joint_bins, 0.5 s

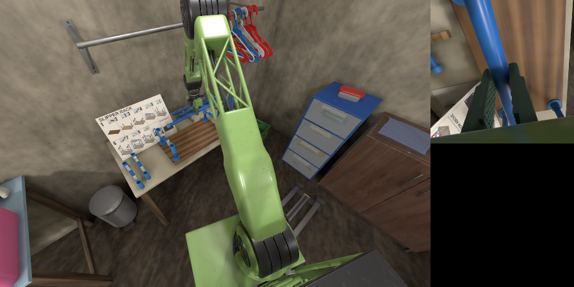R joints 0 48 99 0 33 69, 896 3 183, 0 0 -100, -93 -36 0, 18. Torso joints 711. Base. Camera 14 169 890, 62 -22 -75, -33 -95 0

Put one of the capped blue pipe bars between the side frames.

119 118 172 128 94 137 0 128 128 128 128
